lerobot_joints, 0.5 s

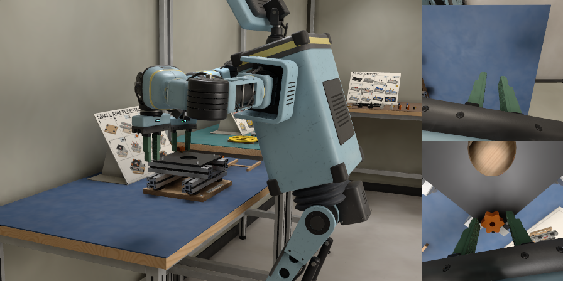R joints 112 23 -105 98 -88 76 -73, 468 -76 140, 0 0 -100, 54 84 0, 46. L joints 114 94 -92 134 92 -93 26, 302 414 212, 0 0 -100, 23 97 0, 22. Torso joints 467. Base. Camera -474 1698 525, 41 -89 -17, -91 -42 1
{"right_j1.pos": 112.3, "right_j2.pos": 23.3, "right_j3.pos": -104.6, "right_j4.pos": 98.2, "right_j5.pos": -88.4, "right_j6.pos": 76.3, "right_j7.pos": -72.8, "right_grip.pos": 42, "left_j1.pos": 114.0, "left_j2.pos": 94.3, "left_j3.pos": -92.2, "left_j4.pos": 133.7, "left_j5.pos": 92.0, "left_j6.pos": -92.6, "left_j7.pos": 26.0, "left_grip.pos": 20, "t1.pos": 467.0, "forward.pos": 0.0, "left.pos": 0.0, "turn_left.pos": 0.0}

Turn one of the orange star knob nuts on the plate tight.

{"right_j1.pos": 111.7, "right_j2.pos": 23.4, "right_j3.pos": -103.9, "right_j4.pos": 98.1, "right_j5.pos": -88.8, "right_j6.pos": 77.0, "right_j7.pos": -139.0, "right_grip.pos": 42, "left_j1.pos": 114.0, "left_j2.pos": 94.3, "left_j3.pos": -92.2, "left_j4.pos": 133.7, "left_j5.pos": 92.0, "left_j6.pos": -92.7, "left_j7.pos": 26.0, "left_grip.pos": 20, "t1.pos": 466.9, "forward.pos": 0.0, "left.pos": -0.1, "turn_left.pos": 0.0}
